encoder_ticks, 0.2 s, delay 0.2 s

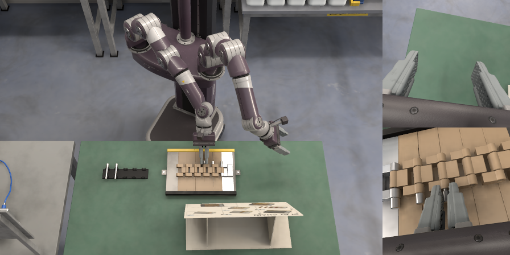R joints -61 48 52 18 -51 33 -107, 458 340 37, 65 31 -70, 43 -90 0, 11. L joints 45 28 14 90 123 -49 109, 301 632 161, -29 61 -74, 91 42 -1, 77. Torso joints 670. Base. Camera 1252 697 1775, -46 -24 -86, -43 90 -2
1352,2590,2644,2250,1472,2423,825,11,2562,2363,2202,3071,3443,1493,3292,77,670,0,0,2048

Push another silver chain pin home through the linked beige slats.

1357,2612,2615,2249,1484,2424,808,0,2561,2365,2202,3069,3444,1492,3291,77,670,0,0,2048
